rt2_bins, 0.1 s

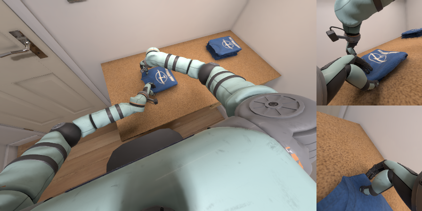R 600 -154 824, -5 -2 -100, 97 23 -5, 30, tips 13 18 105, 18 60 105, 4 61 105. L 437 -160 827, 13 -59 -80, -93 20 -30, 30, tips 13 -18 104, 18 -60 105, 3 -60 105. Base. Camera 93 -26 1396, 38 -18 -91, -38 -92 3

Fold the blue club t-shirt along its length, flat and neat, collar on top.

0 128 128 126 128 128 128 161 128 128 128 128 128 128 128 128 128 128 128 126 128 128 128 161 128 128 128 128 128 128 128 128 128 128 128 128
